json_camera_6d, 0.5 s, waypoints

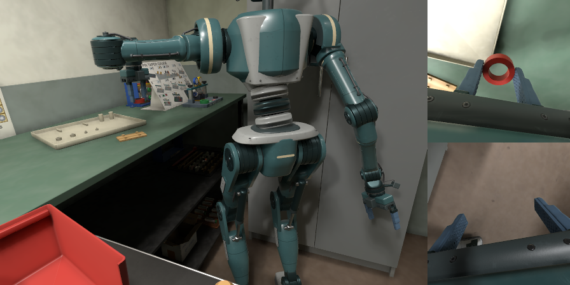R 696 322 1026, 31 95 10, 22 3 -98, 110. L -319 -187 1061, 5 94 34, 63 -29 72, 49. Base. Camera 1181, -5 -94 -34
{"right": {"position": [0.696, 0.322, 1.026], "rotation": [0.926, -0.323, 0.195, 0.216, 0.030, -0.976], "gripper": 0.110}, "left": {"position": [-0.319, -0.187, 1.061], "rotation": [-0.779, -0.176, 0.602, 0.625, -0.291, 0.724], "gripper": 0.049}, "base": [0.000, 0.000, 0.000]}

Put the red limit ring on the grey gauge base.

{"right": {"position": [0.697, 0.322, 1.026], "rotation": [0.926, -0.323, 0.195, 0.217, 0.031, -0.976], "gripper": 0.110}, "left": {"position": [-0.203, -0.270, 1.189], "rotation": [-0.779, -0.175, 0.602, 0.625, -0.294, 0.723], "gripper": 0.043}, "base": [0.000, 0.000, 0.000]}
